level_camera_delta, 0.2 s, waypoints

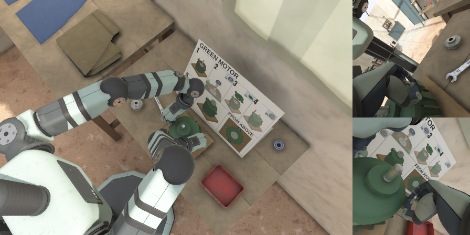R 2 1020 259, 5 100 2, 89 -5 46, 4, tips 15 26 90, 15 49 91, 6 36 61, -8 34 54. L -102 1018 368, -6 100 -4, 84 7 53, 6, tips 14 -24 90, 15 -47 92, 5 -37 62, -8 -34 55. Base. Camera 1136, -7 94 34, 100 8 0

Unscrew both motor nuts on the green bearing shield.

R501501500501457501496t501505498i501494497m500500497r500500498 L502500500501459501494t500495499i501505497m500500497r500500497
